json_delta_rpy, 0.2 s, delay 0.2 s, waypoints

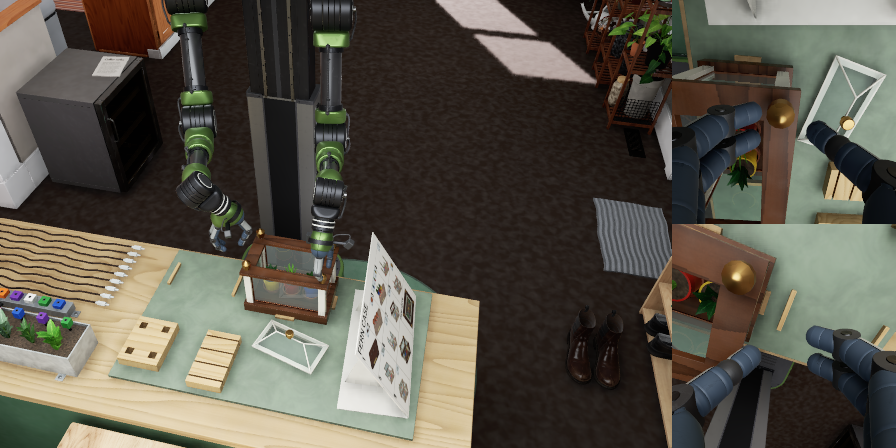R 572 43 1068, -3 -2 -100, 45 -89 0, 34, tips 0 -26 145, 12 25 147, -12 25 146. L 607 321 1063, -1 0 -100, 100 -1 -1, 34, tips 0 26 145, 12 -25 147, -12 -25 147. Base. Camera 1686 591 2301, -71 -15 -69, -22 97 1

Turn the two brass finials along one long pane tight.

{"right": {"position": {"x": 31.3, "y": 53.0, "z": -5.0}, "rotation": {"roll": 0.8, "pitch": -1.7, "yaw": 14.2}, "thumb": {"thumb_x": 0.0, "thumb_y": 1.7, "thumb_z": -0.1}, "index": {"index_x": 0.0, "index_y": -0.1, "index_z": -0.1}, "middle": {"middle_x": 0.0, "middle_y": -0.1, "middle_z": -0.1}}, "left": {"position": {"x": -0.7, "y": -0.3, "z": 0.2}, "rotation": {"roll": -0.4, "pitch": -0.1, "yaw": -0.1}, "thumb": {"thumb_x": 0.0, "thumb_y": 0.1, "thumb_z": 0.0}, "index": {"index_x": 0.0, "index_y": -0.1, "index_z": -0.1}, "middle": {"middle_x": 0.0, "middle_y": -0.8, "middle_z": -0.1}}, "base": {"forward": 0.5, "left": -0.5, "turn_left": 0.0}}
